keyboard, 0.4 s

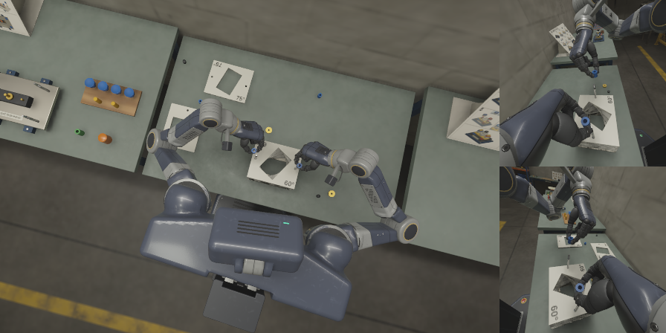R 181 980 118, -31 91 -28, -67 0 74, 5, tips 15 31 124, 16 59 125, 7 45 63, -10 42 56, -22 41 51. L 20 980 170, 8 90 -42, -98 0 -20, 5, tips 16 -32 124, 16 -59 126, 6 -45 63, -10 -43 56, -22 -42 51. Base. Camera 1278, 0 99 11, 100 0 0

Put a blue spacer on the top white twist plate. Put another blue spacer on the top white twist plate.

R> a1 x5 L> a1 x5 B 8 -33 4.4
